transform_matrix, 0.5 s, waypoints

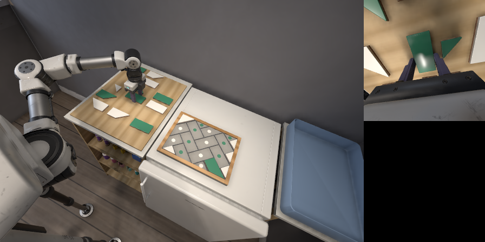R 684 143 876, 0 0 -100, 96 27 0, 48. Base. Camera 302 -382 1537, 52 31 -80, 65 -75 13
matrix: -0.266 0.964 0.002 0.684 0.964 0.266 0.001 0.143 0.001 0.002 -1.000 0.876; gripper: 0.048
base: 0.000 0.000 0.000

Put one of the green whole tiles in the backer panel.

matrix: -0.257 0.966 0.002 0.685 0.966 0.257 0.001 0.140 0.000 0.003 -1.000 0.903; gripper: 0.037
base: -0.001 0.000 0.000
